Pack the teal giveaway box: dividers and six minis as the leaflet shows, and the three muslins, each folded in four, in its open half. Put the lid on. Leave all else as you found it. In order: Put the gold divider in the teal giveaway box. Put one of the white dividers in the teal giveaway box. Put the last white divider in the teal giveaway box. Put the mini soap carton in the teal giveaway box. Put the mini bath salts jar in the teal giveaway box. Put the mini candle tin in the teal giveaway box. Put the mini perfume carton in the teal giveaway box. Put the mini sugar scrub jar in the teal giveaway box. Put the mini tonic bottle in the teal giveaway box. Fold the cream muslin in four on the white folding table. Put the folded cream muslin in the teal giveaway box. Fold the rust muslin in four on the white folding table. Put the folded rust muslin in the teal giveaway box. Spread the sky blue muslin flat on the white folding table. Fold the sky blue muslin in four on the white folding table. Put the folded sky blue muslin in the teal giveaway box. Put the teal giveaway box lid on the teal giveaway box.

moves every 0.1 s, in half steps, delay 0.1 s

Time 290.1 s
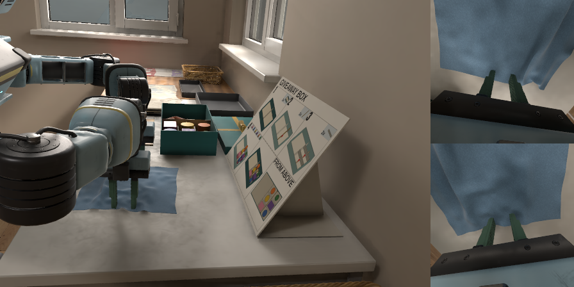C521 R455610436500600500600500508032e445554361 L450609489500600500400500492031e412556557

hold
hold
R500506500500500500495 L501504501500500500495
hold
R499506499501500501495 L500504500500500500495
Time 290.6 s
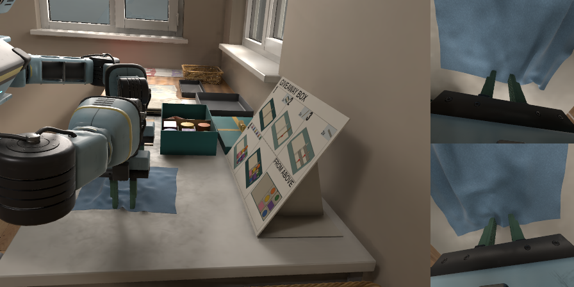C521 R455610437501600500600499508027e445554361 L450609489500600500400500492026e412556557

hold
R500506500500500500495 L500504500500500500495
hold
R500506500499500501495 L500506500501500501495
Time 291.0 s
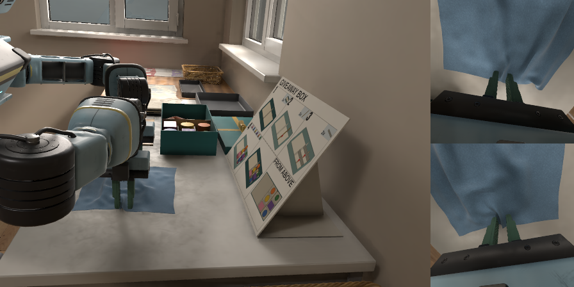C521 R455610437501600500600499508017e445554360 L450609489501600500400501492017e412556557

hold
R501506499500500500496 L501504501500500500496
hold
R499506499500500500497 L500504500500500500497
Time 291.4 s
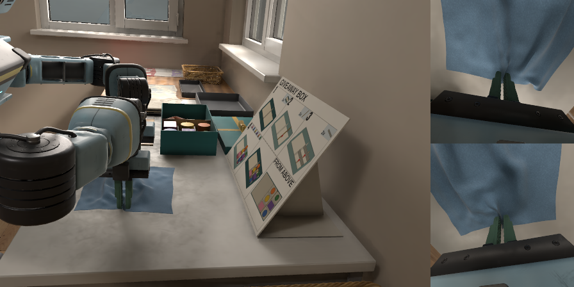C521 R455610437501600500600499508008e445554361 L450609489500600500400500492007e412556557

hold
R500506500501500501497
hold
L500506500500500500497
